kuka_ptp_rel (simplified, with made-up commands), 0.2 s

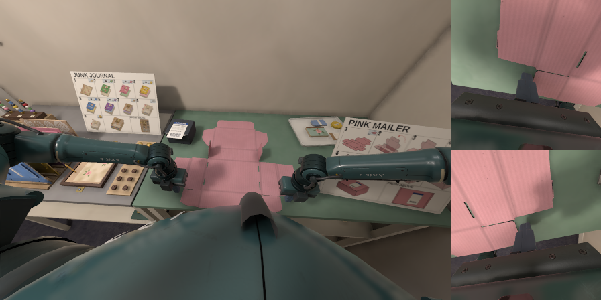R joints 87 42 -125 112 -109 56 72, 367 -187 26, 0 1 -100, 7 -100 -1, 0. L joints 73 58 -110 119 -116 65 71, 335 242 27, -1 0 -100, 7 -100 0, 0. Torso joints 453. Base. Head 9 50. Camera 105 12 577, 64 10 -76, 16 -99 0

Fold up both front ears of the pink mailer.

R: PTP_REL {A1 -1.85, A2 -0.72, A3 -0.52, A4 -1.48, A5 -1.57, A6 -1.35, A7 0.47}
L: PTP_REL {A1 -1.50, A2 -1.01, A3 -1.08, A4 -1.57, A5 -1.73, A6 -1.83, A7 0.64}
SET_torso({t1 1.1})
